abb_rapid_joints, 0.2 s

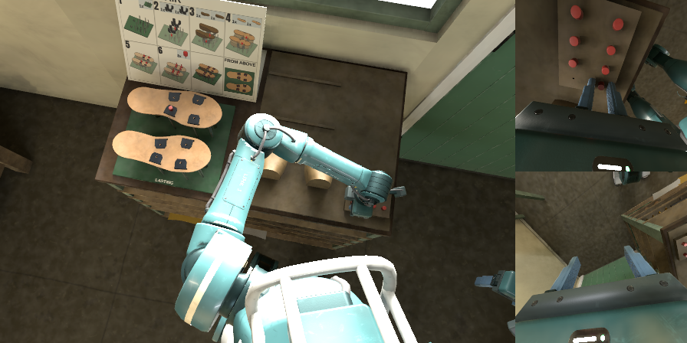R joints 60 86 -53 127 -88 97 -140, 327 -362 1038, 0 -1 -100, 0 100 -1, 80. L joints 81 14 -103 95 -101 76 12, 402 -1 880, 1 1 -100, -95 -31 -1, 22. Torso joints 442. Base. Camera 97 150 1951, 23 12 -97, 48 -88 0
T_ROB_R: MoveAbsJ [60.3,86.2,-53.1,127.1,-87.6,97.3,-139.5], vmax, fine, tool0;
T_ROB_R: g_MoveTo 80.5;
T_ROB_L: MoveAbsJ [81.3,13.6,-103.4,95.5,-100.6,76.2,12.1], vmax, fine, tool0;
T_ROB_L: g_MoveTo 22.2;
Set_torso [441.7];
Set_base [0.0,0.0,0.0];

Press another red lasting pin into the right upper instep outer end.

T_ROB_L: g_MoveTo 0.2;
Set_base [0.0,0.1,0.0];
